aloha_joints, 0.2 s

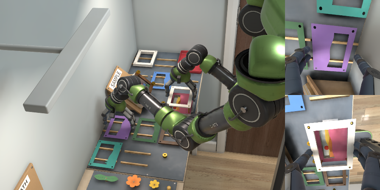R joints 20 -18 137 13 -81 162, 375 -301 73, 0 0 -100, -100 -1 0, 104, tips 0 -61 146, 12 61 147, -12 61 147. L joints -36 33 67 -25 -67 -140, 622 -118 31, 0 0 -100, 100 2 0, 113, tips 0 66 146, 12 -64 147, -12 -64 147. Torso joints 593. Base. Camera 158 946 1128, 24 -74 -63, -97 -24 -8
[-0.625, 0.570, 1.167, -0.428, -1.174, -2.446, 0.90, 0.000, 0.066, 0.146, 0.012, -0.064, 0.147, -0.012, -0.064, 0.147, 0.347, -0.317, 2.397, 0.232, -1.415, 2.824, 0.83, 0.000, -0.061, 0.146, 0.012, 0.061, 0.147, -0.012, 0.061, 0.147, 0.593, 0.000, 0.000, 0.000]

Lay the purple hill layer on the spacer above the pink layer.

[-0.626, 0.564, 1.152, -0.432, -1.155, -2.436, 0.89, 0.000, 0.065, 0.146, 0.012, -0.064, 0.147, -0.012, -0.065, 0.147, 0.348, -0.333, 2.369, 0.234, -1.373, 2.813, 0.71, 0.000, -0.055, 0.147, 0.012, 0.057, 0.148, -0.012, 0.057, 0.148, 0.593, 0.000, 0.000, 0.000]
